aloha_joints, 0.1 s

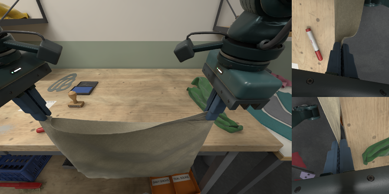R joints 144 43 -105 124 -53 88 -15, 313 -143 823, 14 -1 -99, 99 1 14, 2. L joints 140 60 -100 127 123 -100 150, 308 225 826, 13 2 -99, -98 13 -13, 2. Torso joints 300. Base. Head 0 34. Camera 118 0 1000, 83 0 -56, 0 -100 0
[2.447, 1.047, -1.744, 2.218, 2.143, -1.743, 2.620, 0.02, 2.519, 0.755, -1.837, 2.169, -0.925, 1.529, -0.266, 0.02, 0.300, 0.000, 0.000, 0.000, 0.000, 0.599]

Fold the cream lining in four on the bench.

[2.457, 1.039, -1.738, 2.201, 2.156, -1.756, 2.615, 0.00, 2.526, 0.752, -1.828, 2.153, -0.912, 1.545, -0.274, 0.00, 0.283, 0.000, 0.000, 0.000, 0.000, 0.600]
